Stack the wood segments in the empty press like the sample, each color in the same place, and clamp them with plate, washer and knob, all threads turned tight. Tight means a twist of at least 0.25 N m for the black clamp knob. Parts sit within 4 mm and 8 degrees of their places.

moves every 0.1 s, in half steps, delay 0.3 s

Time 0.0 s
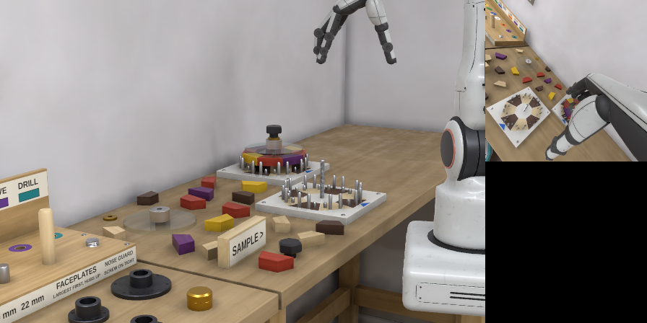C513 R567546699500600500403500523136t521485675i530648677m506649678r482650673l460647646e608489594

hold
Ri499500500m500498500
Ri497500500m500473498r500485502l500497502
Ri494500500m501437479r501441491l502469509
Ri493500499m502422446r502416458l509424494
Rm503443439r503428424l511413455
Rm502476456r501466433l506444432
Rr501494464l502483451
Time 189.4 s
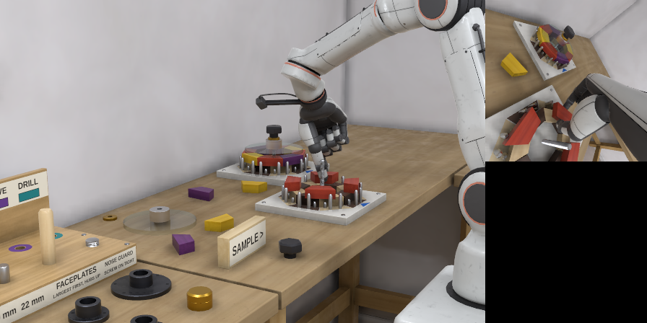C513 R548615695522597491516505599017t521540676i522593678m510564589r485561580l469559572e592511590

R502484498t500495500m500499508r500499505l500499504
R500474498m499499508r500498505l500498504
R498468500500500502500m499500509r500498510l501498508
R480462509500500506500m500499507
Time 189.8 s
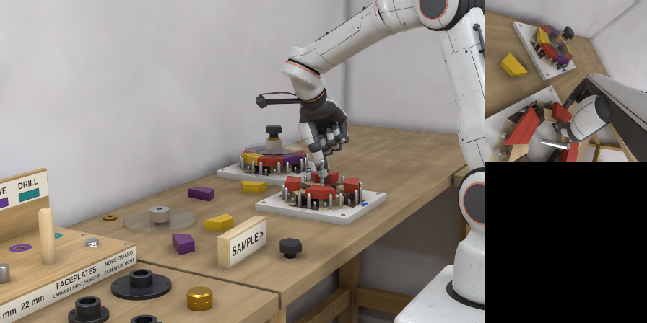C513 R548614695522597491516505599022t521536676i522597678m510563591r486560581l469558573e593511590

R457462518502502510500i499501500m500498506r500499506l501500504
R427478529503508520500m500499504r500500503l501500502
R404494541505510532500m500500503r500500502l501500502
R394516545506512538500m500501502r500500502
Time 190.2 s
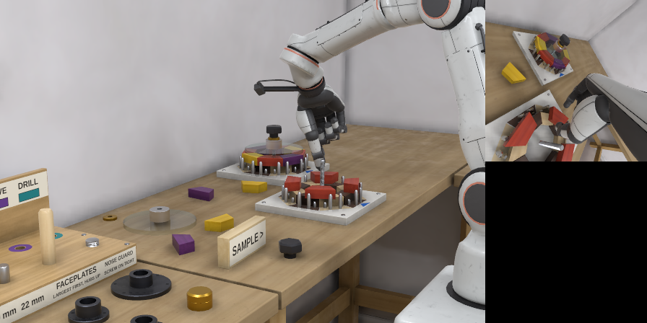C513 R545606696519598492516505599025t521534676i522599678m509562602r486558591l469556582e593511589

R398534543508512540500l501499502
R408546538510512538500
R423548532509510532500
R449538520507506522500
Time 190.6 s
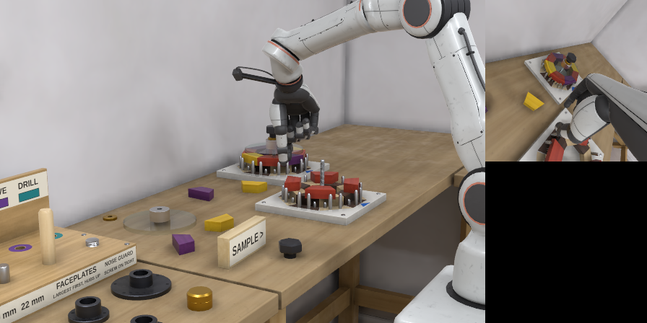C513 R523607705497600494523507597026t521534676i521600678m509561605r486557594l470556584e587515596

R470526511
R488512505502502506500
hold
hold
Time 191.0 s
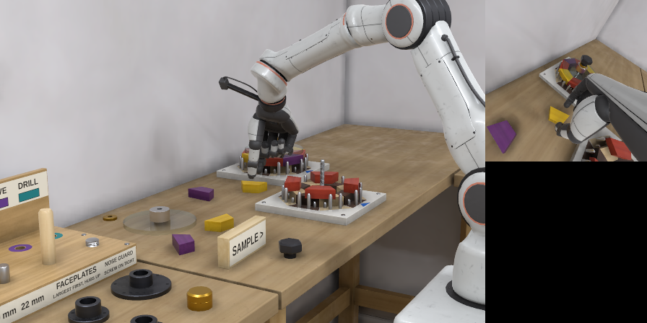C513 R507617711478598498527508596026t521534676i521600678m509561605r486557594l470555585e581520602

hold
R502512498t500502500i500498500
R502526498502500500500t500504500i500496500
R502530498
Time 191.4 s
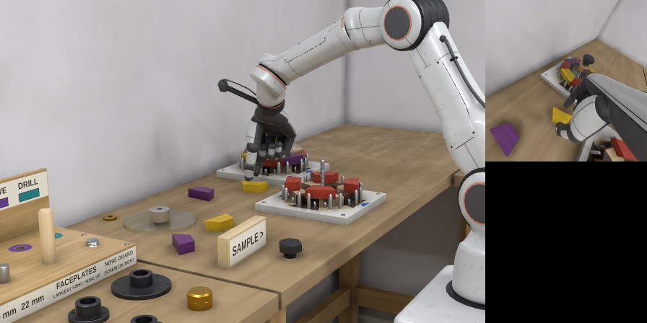C513 R506618711476597499528508596026t521534676i521600678m509561605r486557594l470555585e580521603

R502522498t500503500i500496500
R502512500t500503500i500496500
Ri500496500
Rt500503500i500496500
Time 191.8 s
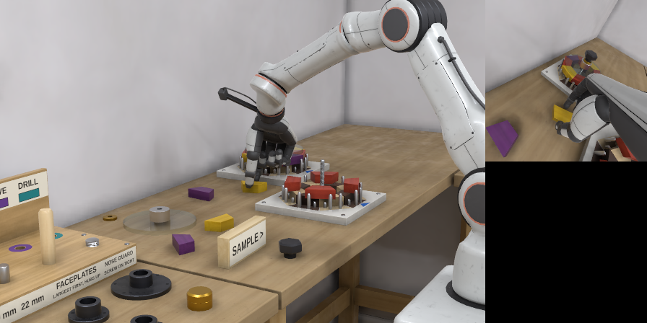C513 R506623711477597500527507596021t521537676i521597678m509561605r486557594l470555585e579522604

Rt500503500i500496500
Rt500503500i500495500
Rt500502499i500497499
Rt500507498i501492498m500500497r500500497l500501497
Rt501513497i502487496m500499495r500500496l501500496
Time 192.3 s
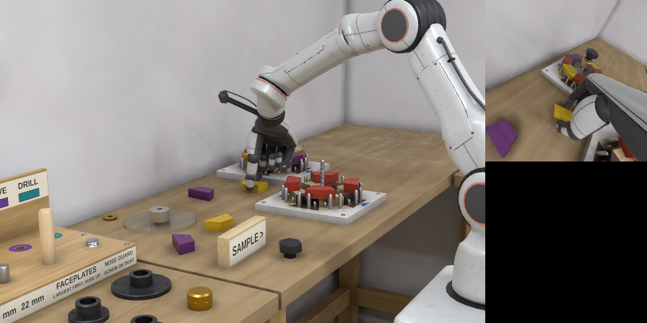C513 R506624711477597500528507596016t522540676i522593678m509562605r486557594l470555585e579522604

Rt501514497r500500496l501501496
Rt501514497i501487497m500500495r500500496l501501496
R504492498m500500495r500500496l501501496
R510480494r500501496
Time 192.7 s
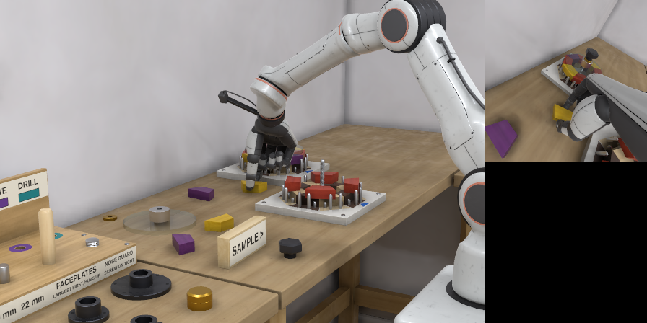C513 R506624711477597500528507596014t521541676i522591678m509561602r486557591l470556582e579522604

R525462487500506500500i502486496m500500496r500501496l500501497
R549446478500516500500m500500496r500501496l500501497
R573438467500526500500
R588436458498532500500m500501496r500501496l500501497
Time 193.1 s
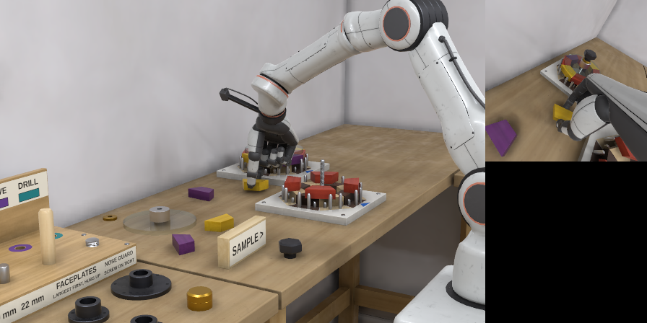C513 R507622711476597500528507596014t521541676i521592678m509561596r486557586l470557577e580521603

R600440453498538500500
R606446451498542500500
R610462449498544498500m500502498r499502498l500501499
R612484449496542498500
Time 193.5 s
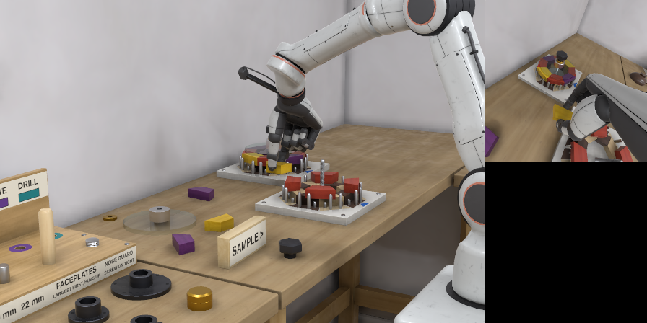C513 R523609704476597505547507588014t521541676i521591678m510562591r486558582l470558574e588514594

R608504451496538498500
R596518457498530496500
R573526467498522496500
R547526480498512498500
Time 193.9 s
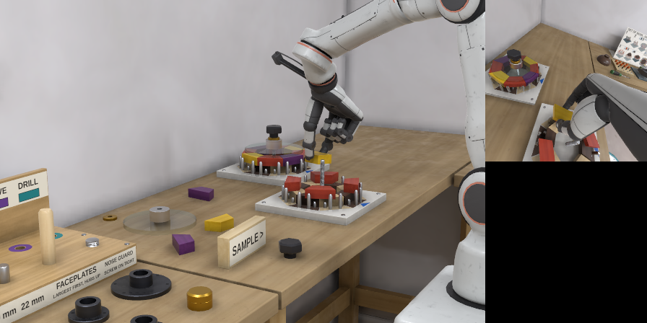C513 R547602694477597512572508569015t521541676i521591678m510564589r486560580l469559572e599508581

R522518489498506498500
R508508496
hold
R500500500498500498500
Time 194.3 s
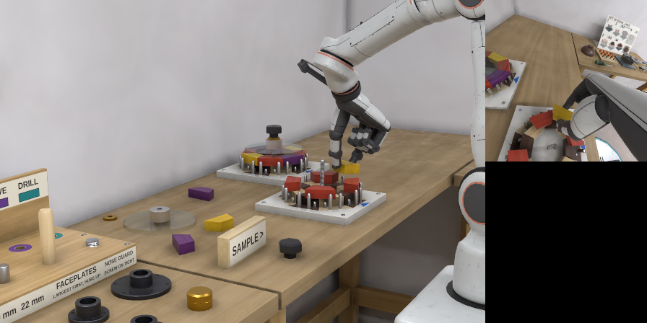C513 R561607688479597515580508559015t521541676i521591678m510564589r486560580l469559572e605506575

hold
hold
R502498498
R502500498
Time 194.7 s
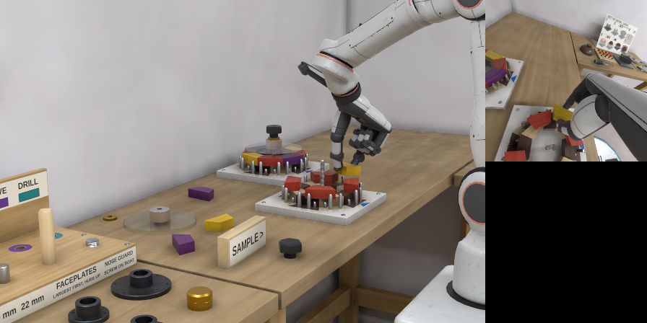C513 R561608688481597514581508558015t521541676i521591678m510564589r486560580l469559572e604506576

R500504498502498498500
R498508498504496496500
R498508498504496496500
R498506496
R496506494
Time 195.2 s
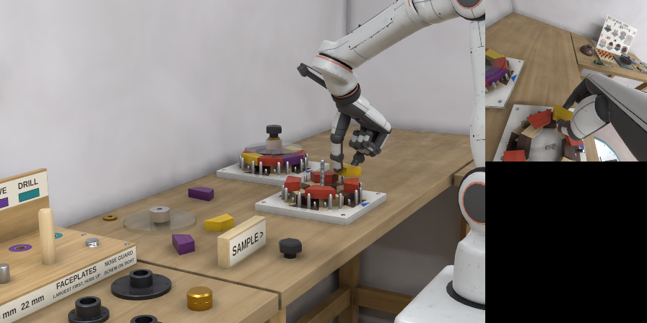C513 R561608688482597514580507559015t521541676i521591678m510564589r486560580l469559572e604506576

R494504494
R494504494
R496506496
R500508498
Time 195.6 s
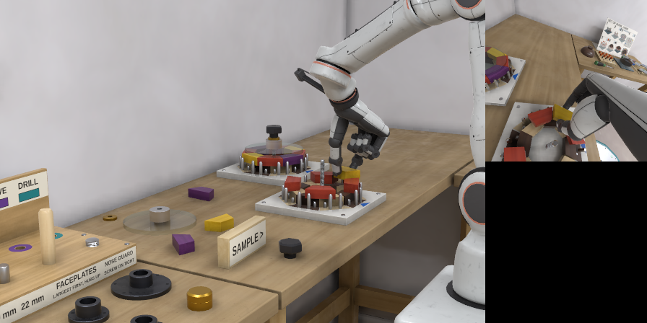C513 R560610687483597515580505560015t521541676i521591678m510564589r486560580l469559572e604506576

R502510500
R502510500
R502508500
R502508500
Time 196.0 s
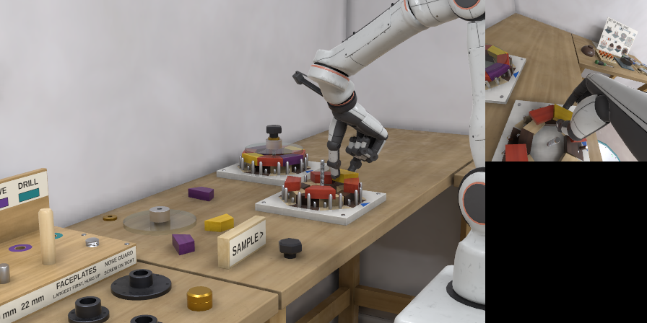C513 R560612687483597515580505560015t521541676i521591678m510564589r486560580l469559572e603507576

R502506500
hold
hold
Rt500509498i501491498
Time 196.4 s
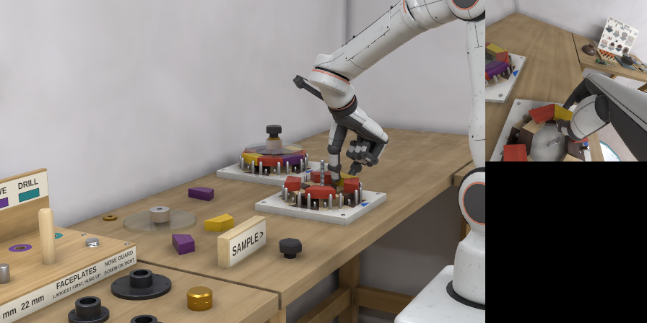C513 R560614687483597515580505560015t521541676i521591678m510564589r486560580l469559572e603507577

R502498500t500502500i500498500
Rt500499500i500501500
Rt500499500i500501500
Rt500498500i500502500
R500496500t500498500i500502500
R500492498t500494500i500506500m500500503r500499502l500499502
R500486498m500495506r501496505l500499505
R500476498m500497511r500498508l500498506
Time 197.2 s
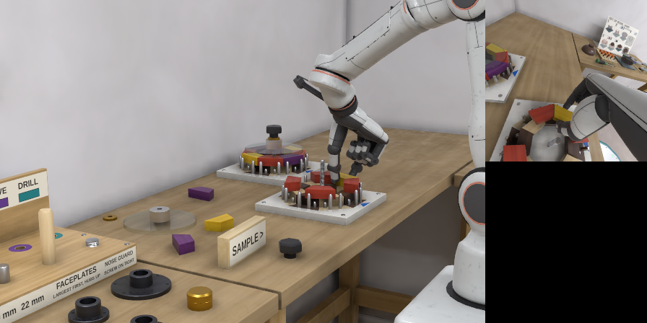C513 R560614687483597515580505560019t521538677i521594678m510564589r486560580l469559572e603507577

R498466500t500499500m499498511r500499506l502496506
R492462506m499501508r500500504l501498506
R481462513502498500500r500500503l501499505
R449472518504496500500m500501503r500500503l500500503
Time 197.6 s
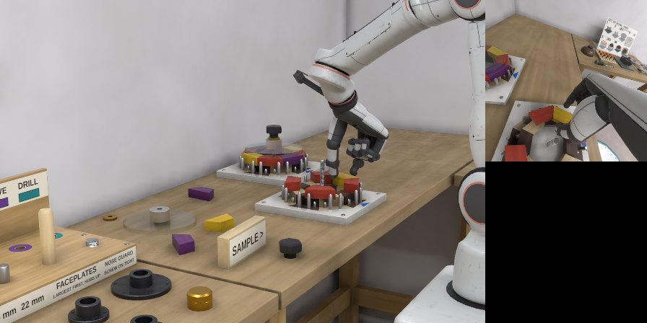C513 R560610687483597515580505560025t521533677i521599678m510560598r486557586l469558578e604507576

R419484520506494500500r500500503l501500502
R397494517506492500500m500501502r500500503l501500502
R388498511508490502500r500500503
R384500509510488502500
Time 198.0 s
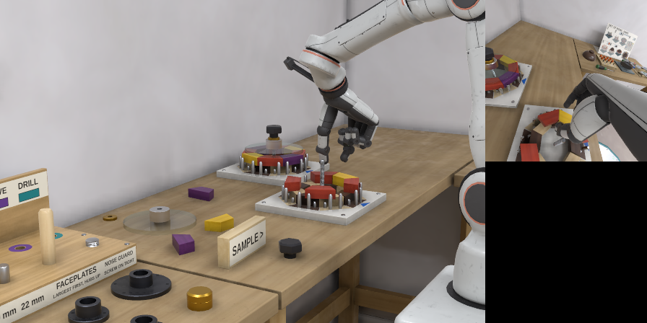C513 R552603690482597517579503562026t521533677i521600678m509561604r486557590l469556583e602507577

R382500508510488504500
R384500507510488506500m500500501
R386500507510486506500
R386504507510486504500
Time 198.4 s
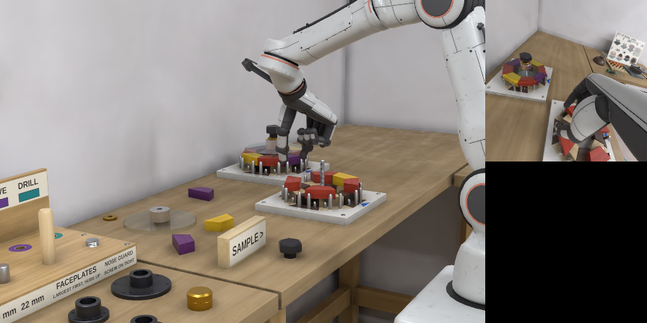C513 R527603693482596521574499568026t521533677i521600678m509562605r486557594l470556585e591510584

R386508507510488504500
R388520509510488506500
R394534509510488506500
R414546508508490506500
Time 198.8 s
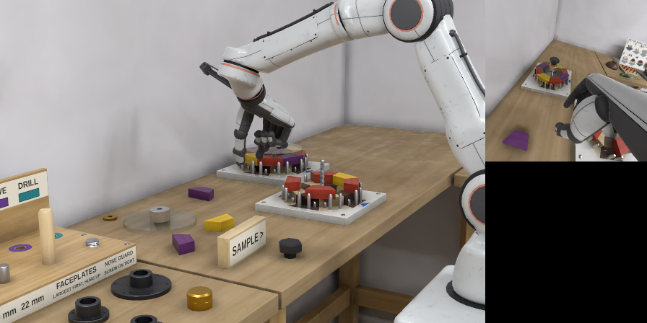C513 R501604694478594526567495574026t521533677i521600678m509561605r486557594l470556585e578516590

R434550505506492504500
R462540504504496504500
R482528503
R496512502502498504500
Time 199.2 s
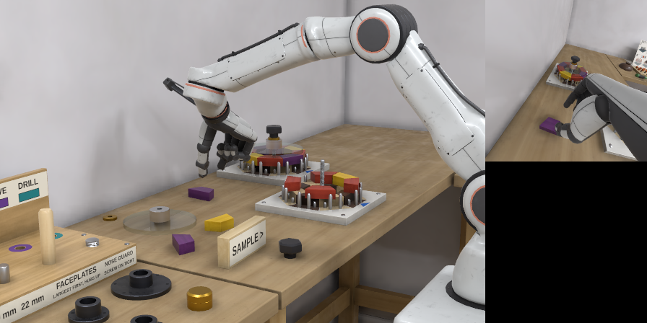C513 R480612696475592530562492578026t521533677i521600678m509561605r486557594l470556585e565525595

hold
hold
hold
hold
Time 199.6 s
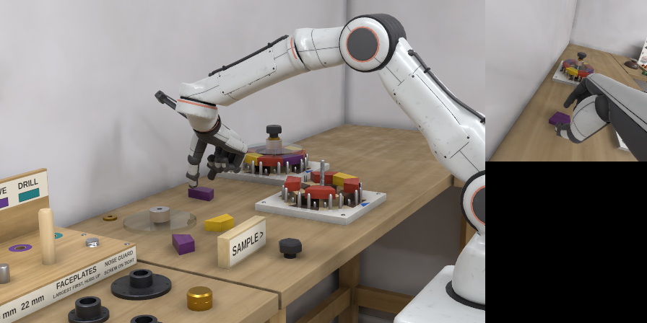C513 R475618696473591531561492579026t521533677i521600678m509561605r486557594l470556585e560529596

hold
R502514502500500498500t500505500i500494500
R502530504500502498500
R502534502t500505500i500494500
R502524500t500504500i500493500
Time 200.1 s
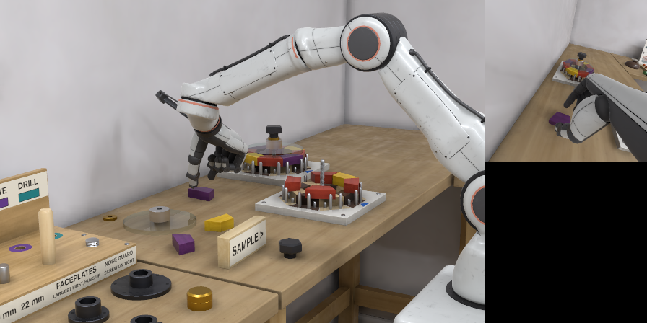C513 R475618696472591531561492579026t521533677i521600678m509561605r486557594l470556585e560529596

R502512500t500504500i500494500
R502504500t500504500i500493500
Rt500503499i500495498m500500499l500500499
Rt500509498i501490497m500500496r500501497l500500497
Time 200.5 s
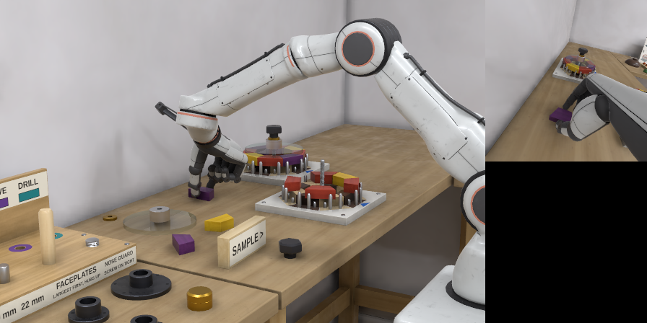C513 R476624697473591531561491578017t521539677i522592679m509562605r486557594l470556585e558532597

Rt501515496i502485495m500499495r500500496l501500496
Rm500500495r500500496
Rt501516496i502485496m500500495r500500496l501501496
Rm500500495r500500496
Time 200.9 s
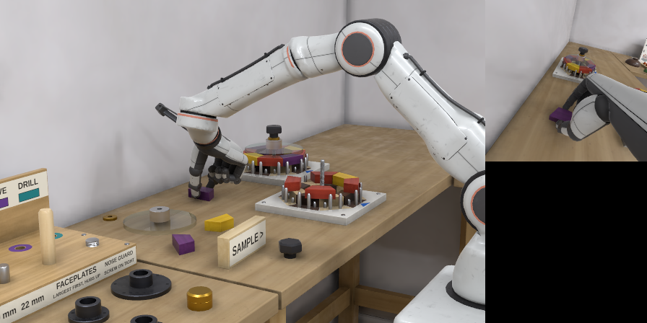C513 R476625697473591531561491578015t521539677i521590678m509562603r486558592l470556583e558532598

R504496498m500500496r500500496l501501497
R510486496500498500500m500500496r500501496l500501497
R520472493500496500500m500500496r499501496l500501497
R545456484498486498500
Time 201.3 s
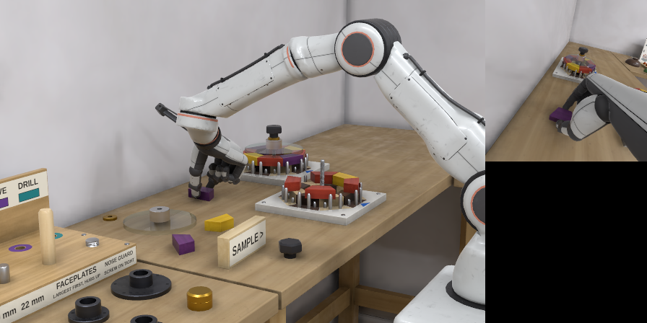C513 R476625697473591531561491578014t521540676i521590678m509562597r486557587l470557579e558532598

R569444473494474496500m500500496r499501496l500501497
R587440466490464494500
R590444464486460493500m500501497l500501498
R590450466484458493500m500502498r500502498l500501499
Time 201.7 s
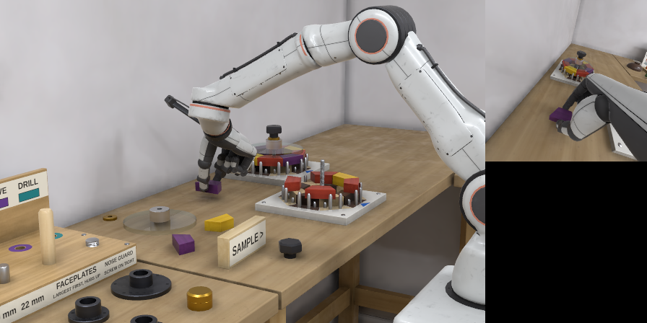C513 R482618694472592528555492583014t521540676i521590678m510562593r486558583l470558575e564526595

R587456466484458495500
R581464466486458497500
R573470469488462499500
R567474471492464502500
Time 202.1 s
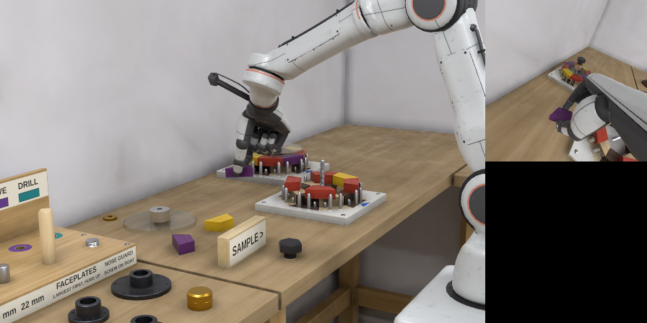C513 R501607686471595510527498596015t521540676i521590678m510563589r486559580l469559573e587511585

R563478471494468504500
R559482473496470506500
R553486476498472506500
R549488478500476506500
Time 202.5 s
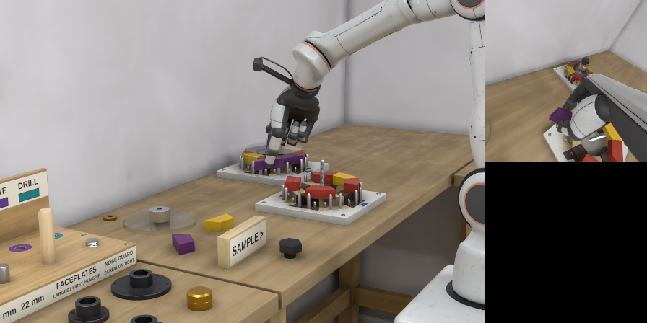C513 R517601678470595495499505600015t521540676i521590678m510564589r486560579l469560573e603506574

R547490478500478506500
R545494480502478506500
R545498480502478506500
R549502480504478506500
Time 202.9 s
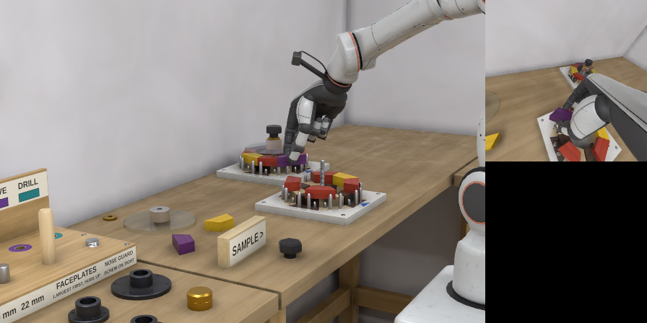C513 R528598673467594489479504598015t521540676i521590678m510564589r486560579l469560573e611505565

R551506482504478506500
R553512481504476506500
R557518481504476506500
R559526483504476506500
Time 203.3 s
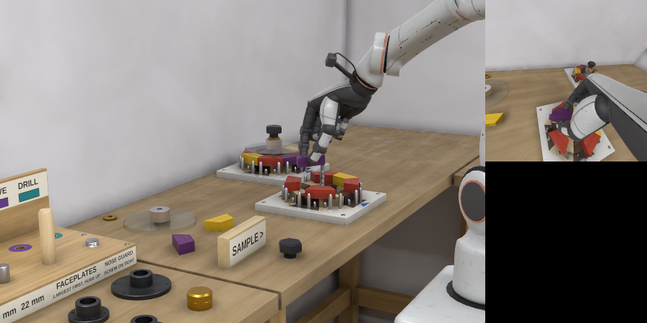C513 R539598669465593487464500593015t521540676i521590678m510564589r486560579l469560573e615506558

R561534483502476506500
R551534488502482502500
R534528492500488500500
R516520493
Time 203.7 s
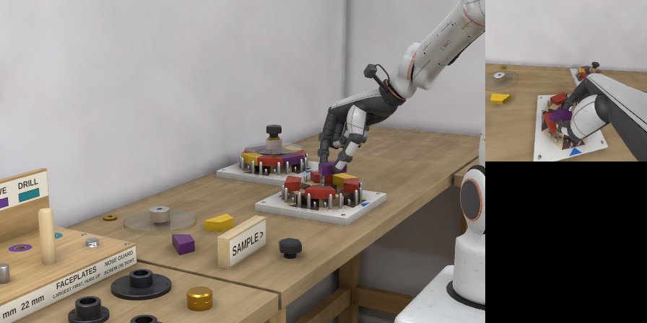C513 R551602665463591484448494585015t521540676i521590678m510564589r486560579l469560573e614506556

R506510498
hold
hold
hold
